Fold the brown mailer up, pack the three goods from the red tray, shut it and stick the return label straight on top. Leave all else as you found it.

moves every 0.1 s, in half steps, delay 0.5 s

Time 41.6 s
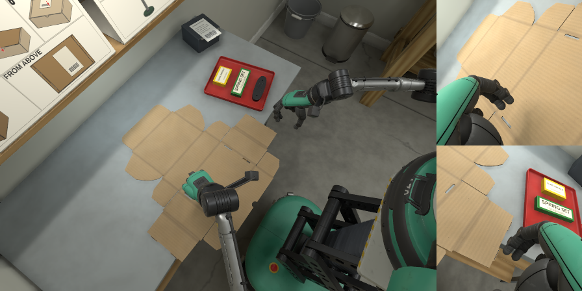C564 R564680362507598482420517558047t515517624i524579625m506579625r490540566l479539559e664642372 L500685301508599490554488417070t515495624i524411626m507411626r490460566l478461560e531642204

R460504507501470524500 L515512517504512502500
R461506510501472524500 L515510517504510502500
R460506512503472523500 L514510519504510502500
R461506510503472523500 L514510519504510502500
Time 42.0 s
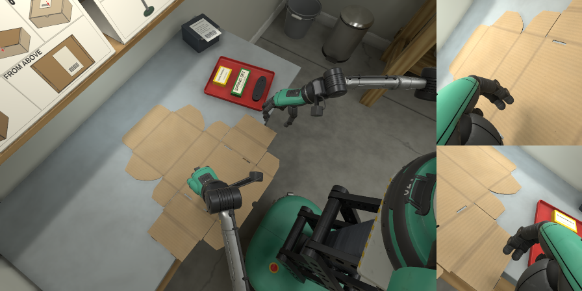C564 R556681364494599484408501540051t515514624i524580625m506580625r490540566l479539560e666641373 L503687305505600492547490413070t515495624i524411626m507411626r490460566l478461560e532643206

R459504509503470525500 L512510518504512502500
R461506510503470525500 L513512516504512502500
R460506512503472523500 L512512518504510502500
R460506512502472522500 L513512516504510502500
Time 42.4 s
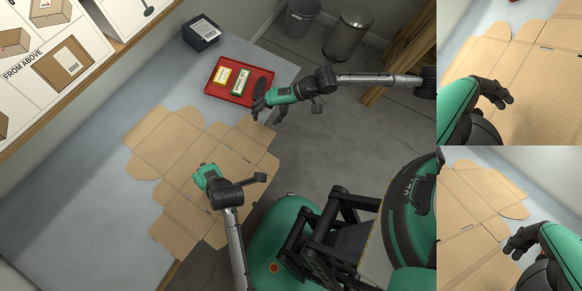C564 R547682366482597483403486519051t515514624i524580625m506580625r490540566l479539560e664640374 L506689309503600494540493409070t515495624i523411626m507411626r490460566l478461560e532645207

R460506512502472522500 L512512514504510502500
R460506512503472525500 L507516509
R459506509503472525500 L505518504
R459506509503472523500 L501518503
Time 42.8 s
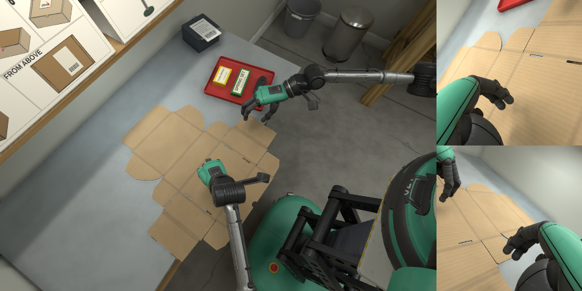C564 R538684368470593480405469497051t515514624i524580625m506580625r490540566l479539560e659640376 L508692313502600496533496406070t515495624i523411626m507411626r490460566l478461560e533646209

R460506512503472523500 L500520500
R460508512503472523500 L500522500
R461506510504474521500 L500520500
R476504505503482514500 L501512498
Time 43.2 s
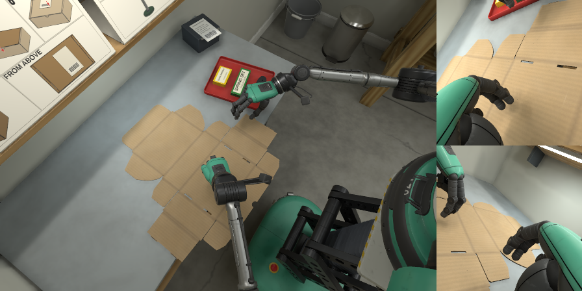C564 R529685371460588474414455478051t515514624i524580625m506580625r490540566l479539560e650645373 L511695316501600498527498404070t515495624i523411626m507411626r490460566l478461560e534647211

R490500502502494505500
L502510496
Lm500498501
hold
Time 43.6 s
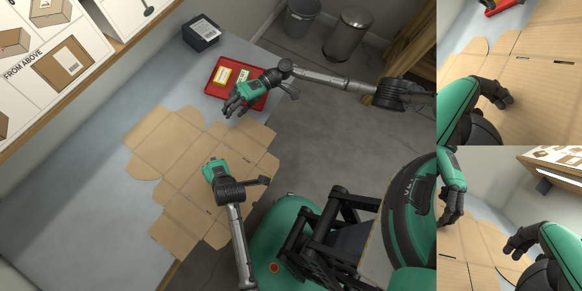C564 R520686373452581467429442461051t515514624i524580625m506580625r490540566l479539560e635650368 L511699317501600498527498404070t515495624i523411626m507411626r490460566l478461560e535648212

R500502500 Lm500497501
R500506500 L502510496499500502500
R498514499 L504508495502500510500
R496520498 L504506495506500516500i501500500
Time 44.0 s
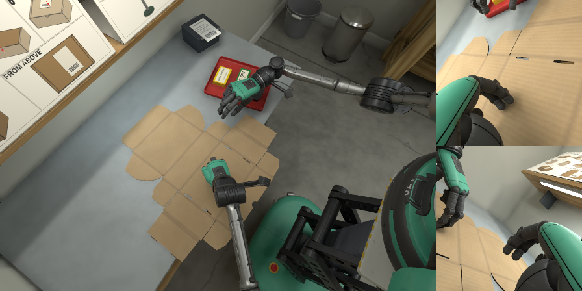C564 R517686373450579464436438454051t515514624i524580625m506580625r490540566l479539560e628649367 L511700317500600500527500404069t515495624i523411625m506412625r490460566l478461560e535648211

R497522497 L506504496508500516500
R497520497 L506504496510500517500
R497522497 L504504495512500518500
R491516490 L504504495510500513500i499500500
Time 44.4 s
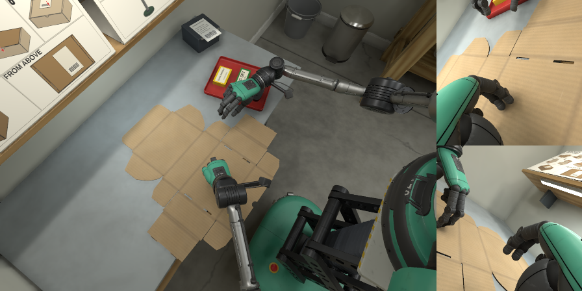C564 R517687373450579464436438454051t515514624i524580625m506580625r490540566l479539560e628649367 L511700317498600501527502404070t515495624i523411625m506411625r490460566l478461560e535648211

R480508474 Lm499500500
R473500465 Lm500501500
R472500464
R479496467507498505500 L496506498497500497500t501500501
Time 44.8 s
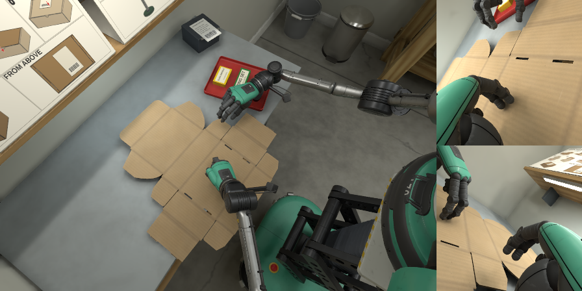C564 R517692373450579464436438455051t515514624i524580625m506580625r490540566l479539560e626650365 L512699317486599507526511404071t515496624i524411626m506409626r490460566l478461560e538650207

R490490476515498515500 L494508500492500488500m500502499
R495480481522496514500e524504504 L493508501487500479500
R489468474523496503500e516494518 L495510502486500477500
R478460465520494493500 L495512502489500480500t501494500i500503500m500503500r500499499l501500499
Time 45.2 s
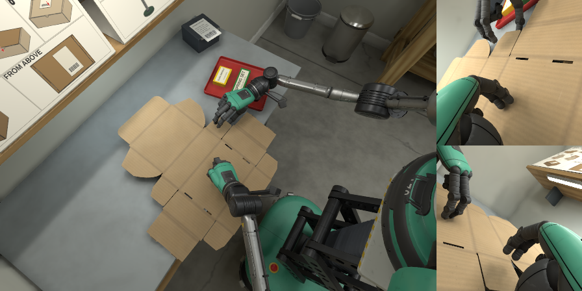C564 R513693367450579464436438455052t515513624i524580625m506580625r490540566l479539560e623651363 L512699316482598510525515404071t514496624i523411625m506409626r490460566l478461560e540650205

R468462456517494485500t501502500 L498516499493500486500t501486500i500506500m500505500r500500497l501500497
R461472449517496481500t501503500 L499516497495500491500t501480499i500509500m500508500
R458486444517496481500t501503500 Lt501483499i500508500m500506500r500500497l501500497
R458502444516494483500 Lt501493499i500505500m500502500r500500497
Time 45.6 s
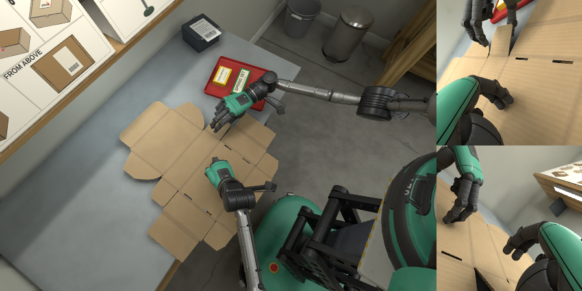C564 R510691363445579473441440446053t514512624i524580625m506580625r490540566l479539560e625652362 L511699317492600504526506404071t515496625i523410625m506411625r490460566l478461560e537649208

R460520446516494483500t501503500 Lt500502500i500502500m500498500r500500497l501500498
R464534450515494485500 L502516494t500506500i500501500m500497500r500500497l500500498
R470544457512496488500 Lt500507501i500500501m500496501
R477540471508498490500 Lt500509501r500499499l500499499
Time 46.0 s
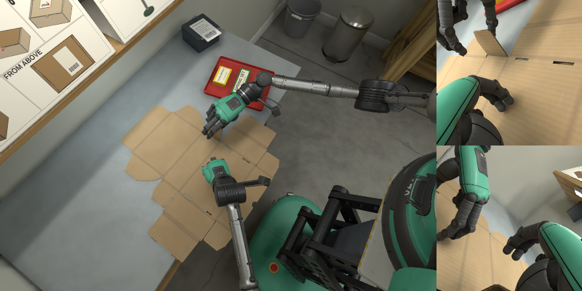C564 R504684353455588482438455436053t515512624i524580625m506580625r490540566l479539560e621648366 L511700317500600500526500404057t515486625i523413625m506416625r490460564l479461557e535648212

R488522486 Li500499500m500497500r500498500l500499501
R502494505500502500500 Lt500507500m500497500r500499502
R512470522494504500500 Lt500507500i500498500l500500502
R518454534490508498500 Lr500500502l501501502
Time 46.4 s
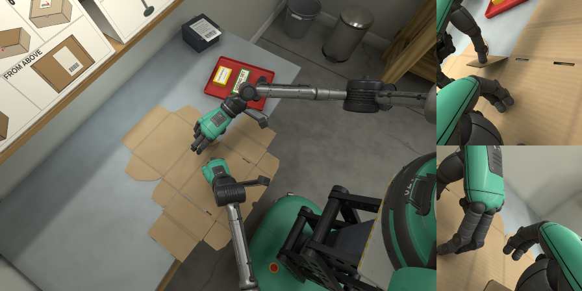C564 R496690343467594490436470429052t515513624i524580625m506580625r490540566l479539560e610644363 L511700317500600500526500404054t515483624i523414625m506416624r490460560l479461554e535648212

R521446537487512495500e530488536 Lr500500502l501501502
R523444538484516491500t499499500e531484539 L500508496496502498500m500498501r500500502
R524440540483520489500 L496492494496506500500t500504500l500500501
R535452525484524491500t499498500 L491486496496514500500t500503500i501498500m500498501r500500502l500500502
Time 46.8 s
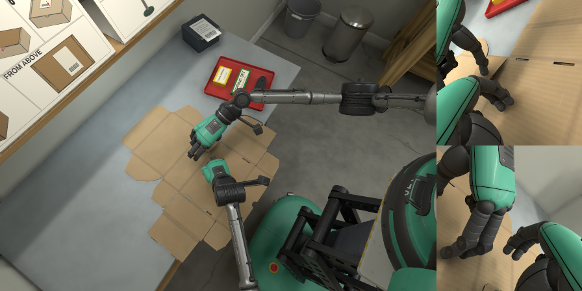C564 R495692341470595492435473429050t516515624i524580625m506580625r490540566l479539560e605644360 L511700317500600500526500404059t515487625i523413625m506414625r490459561l478460555e535648212

R555472497489530500500 L486486498498524499500m500499500r500500502
R573492476495536507500t500499500 L486492498500532500500r500500502
R579496466497536507500 L484496498500536500500l500500501
R576498462494536508500 L482498497500536500500
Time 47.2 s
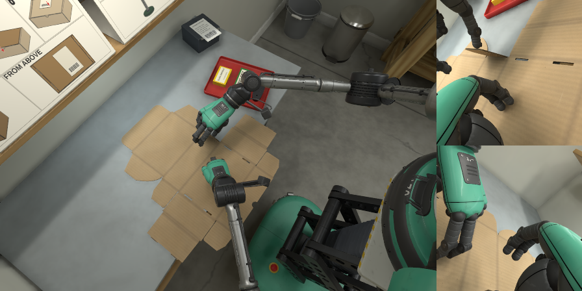C564 R500680349472595485427469439050t515515624i524580625m506580625r490540566l479539560e611642367 L511699317500600500525499403066t515493625i523412626m506412625r490459563l479461557e535648212

R570502462494536508500 L479498498501536498500
R567510454497536507500t500503500i500499500m500499500 L478500500501536498500
R569520444498538506500t501512499i500494500m500494499r500500498l500501499 L478500500500536500500
R568530435500540506500t500503500i500499500m500499500r500501500l500501500 L482500497500536500500
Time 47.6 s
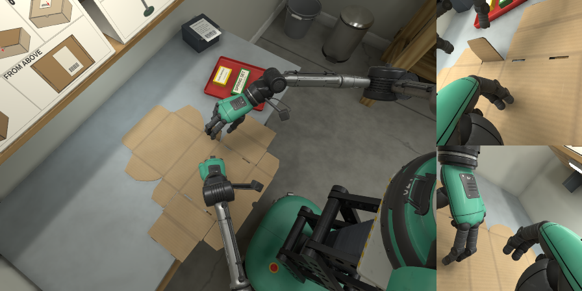C564 R512675348468594486415465460052t515513624i524580625m506580625r490540566l479539560e627643373 L508698316500600498507498400070t515495625i524410626m506411625r490459566l479461559e531645212

R565538427500540506500t501512498i499493499m500493499r500500499l500500499 L482498497500536500500
R562544424500540506500t500496500i500501500m500501500r500500501l500499501 L479498498500534500500
R560546423500540504500 L479500498500534500500
R546538441501532503500 L486510498500528500500
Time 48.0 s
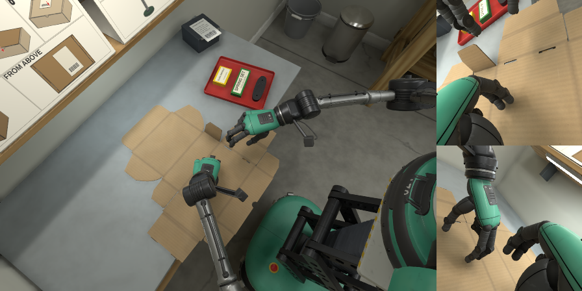C564 R527676338460591493410459484050t515515624i524579625m506579625r490540566l479539560e647649369 L503698316500600498480498402070t515495625i524410626m506411625r490459566l478461559e528642216

R524522469 L494528500500514500500
L498532499
R500504500501500498500
L498520499
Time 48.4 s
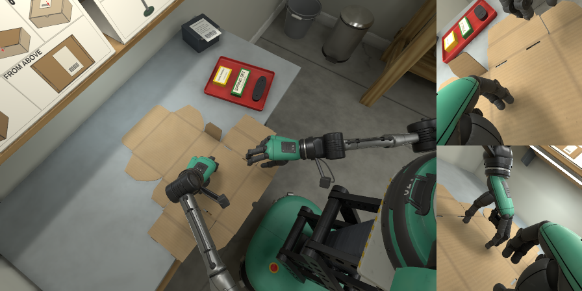C564 R540684323454589504412454509039t516521624i523575625m506575625r490540565l479539559e665662341 L499697316499600499456498410070t515495625i524410626m506411625r490459566l478461559e525641222

Lm500498501
Li499499500m499497501
hold
R497500503 Lt499500499m499496501
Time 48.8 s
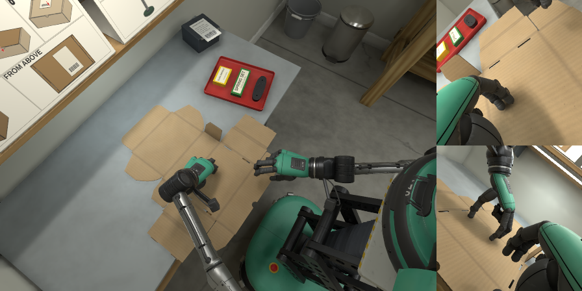C564 R545688317453588509414453518045t515517624i524577625m506577625r490540566l479539560e673662321 L498700316500600500447500415069t515495625i524411625m507412625r490459566l478461559e525640227

R494500504
hold
Li498498500m499495502
hold
hold
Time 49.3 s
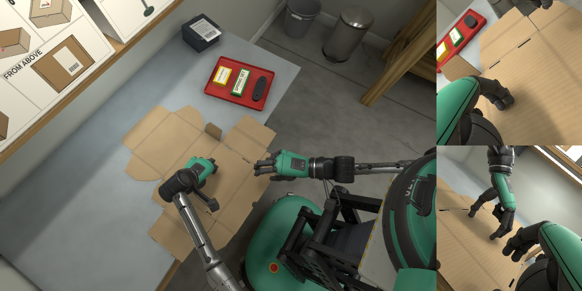C564 R545688317454588509414453518046t515517624i524577625m506577625r490540566l479539560e673662321 L498700316500600500447500415069t515496625i524412625m507413625r490459566l478461559e525640227

R511530479 Lt500500501m499494502
R521558459
R508568466 Lm499493502
R480556490e482508486 Li500499500
R460526512e461518525 L499520497m499492502
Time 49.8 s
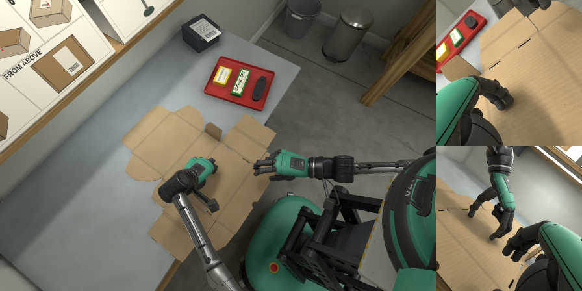C564 R545688317454588509414453518046t515517624i524577625m506577625r490540566l479539560e672662321 L498700316500600501447501415070t515496624i523411625m506412625r490459566l478461559e525640227

R455492525499502497500e457520536 L502520496i501500500
R466464525498506495500e465514522 L504520495
R476442516498510495500e467512517 L505520493m500493502
R473436517499514493500t499508500e458514522 Li500501500
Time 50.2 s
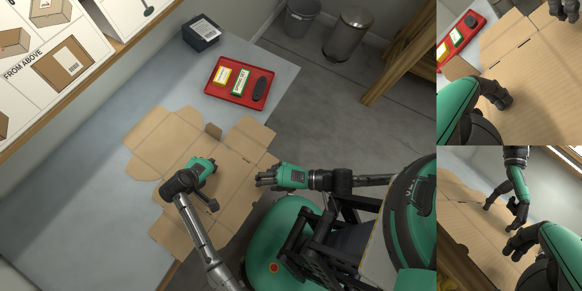C564 R547699311454588509414453518046t515517624i524577625m506577625r490540566l479539560e675661313 L498700316499600501447500415070t515496625i522410625m506412625r490459566l478461559e525640227

R464442524497516492500t499511500e443516528
R455454531497514492500t499512500e429514540 Lm502494501
R448466537497514492500t500513500e421510549
R444482540497514492500t501513500e419504553 Lt501501499
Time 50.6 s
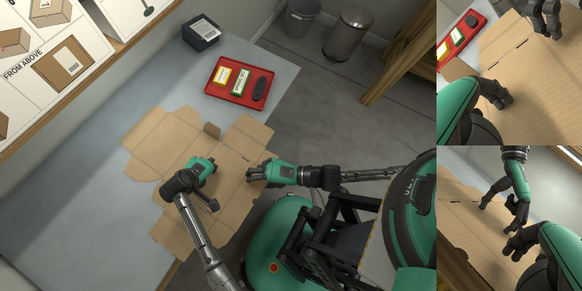C564 R540696315456589510413455521054t516509624i524577625m506577625r490540566l479539560e667664318 L498700316499600501448500415070t515495625i523410625m505410625r490459566l478461559e525640227

R444498542497514492500e421498554 Lm503495501
R446516540497514492500t502511499e430494542
R450528538497514492500e440492534 Lm504496501
R461536527496512494500e454490528
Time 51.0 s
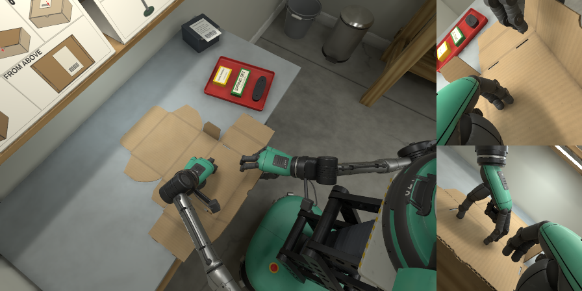C564 R533686320462592513413460531051t514511624i524577625m506577625r490540566l479539560e656667324 L498700316499600501448501415070t515495625i523411625m505409625r490459566l478461559e525641226

R474538520496512494500e467492523 Lt500500501m503497502
R486530512t503506499e483494515 Lm503498502
R494524508501502498500 Li501500500
R506500500503494503500t505507500 L501520498t500499500
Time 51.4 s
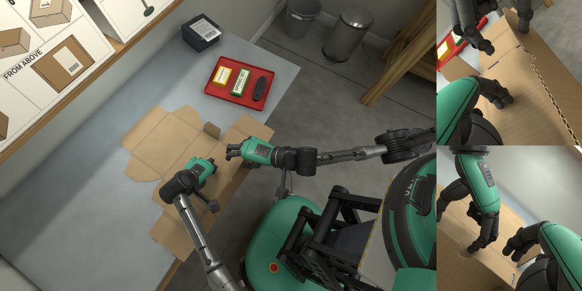C564 R522687328469594515415466541044t514518625i524577625m506577625r490540566l479539560e641667334 L498700316499600502448501414072t515496624i524411625m505409625r490459566l478461559e525641226

R517476490502486505500t505506500 L500520500m503499501
R529456482502480505500t504505500 L498520499
R540444482500478504500t501502500i500498500m500498501 L498520499m501499502
R553448492500474500500t499502500i500499500m500499500 Lt498498500m500499502
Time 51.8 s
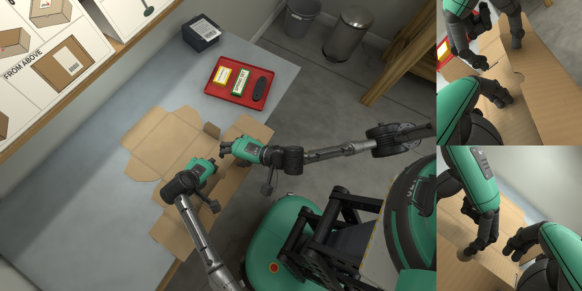C564 R519690331474595514417470547045t512518624i524577625m506577625r490540566l479539560e633665338 L498700315499600502448501414072t515496625i523411625m506408625r490459566l478461559e525641226

R563456505498470495500t498506499i500497500m500498500r500500498l500501498 L500516496t497498500m499500502
R573474522498470490500t498497500m500498500r499500500l500501500 L503504493498500506500
R584490533498472490500r500500501e584450580 L505490487504500512500m498500502
R591498536499474491500r500500501e595434583 L510490480511502520500t501500500m498501501
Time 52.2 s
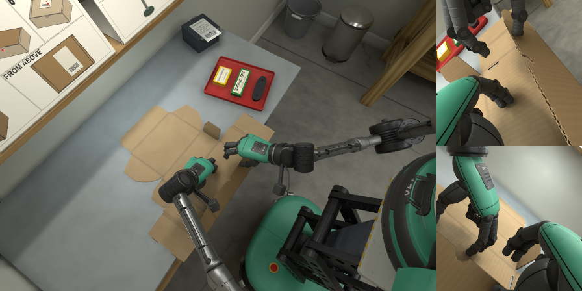C564 R523683328470595513413468538041t517521624i524577625m506577625r490540566l479539560e637665341 L498700316499600501448501415072t517497624i524411625m509409625r490459566l478461559e525641226

R595502531499474493500e598418576 L512492477520502526500m498501499e512500429
R601510512500472496500e601406564 L515498474523502527500m499501499
R598516493499472497500e591400551 L515500474523504527500m500501499
R561512489499482497500e552432530 L514502476523504527500
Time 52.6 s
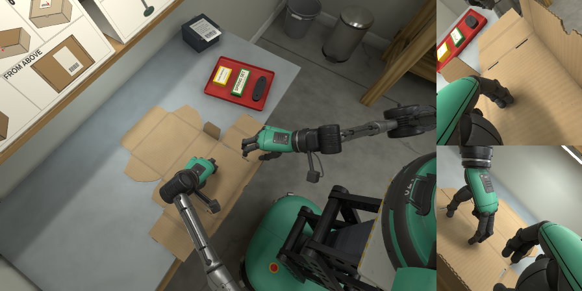C564 R537676330472596506406471520037t515522624i524574625m506575625r490540565l478539559e648660352 L498699315497600502447500415071t514495624i524411625m508409626r490459566l478461559e525641226

R521504496 L512502477525502528500
R503500499 L512504477525502528500
L512508477522504526500
L508516486515502517500
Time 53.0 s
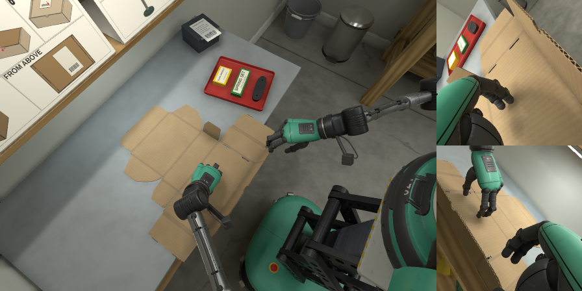C564 R558677335475597501403475502040t515519624i524574625m506574625r490540566l478540560e669644368 L500698311479596516446503416070t515495624i524411625m506410626r490459566l478461559e528641212

R500500500 L504524495
L500518500
L500518500
L498516499t503500500
